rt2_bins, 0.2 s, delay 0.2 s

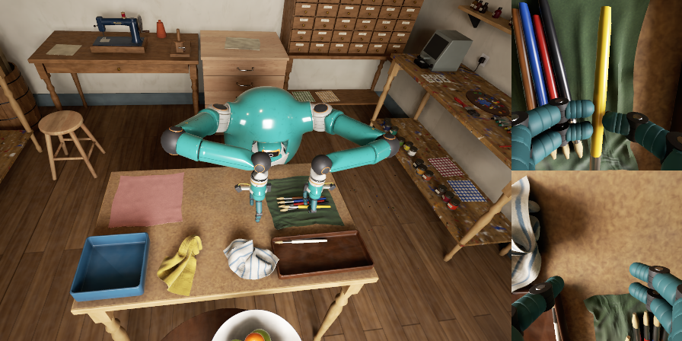R 477 -105 99, 6 0 -100, -100 1 -6, 68, tips 0 -43 145, 12 42 147, -12 42 147. L 443 120 57, 1 -1 -100, 100 -7 1, 7, tips 0 14 130, 12 -11 131, -12 -11 131. Base. Camera 1189 -264 1000, -71 14 -69, 13 99 7

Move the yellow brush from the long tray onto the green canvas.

0 128 128 128 128 128 128 117 128 128 128 128 128 128 128 128 128 117 129 124 128 127 131 255 128 128 128 128 128 128 128 128 128 128 128 128
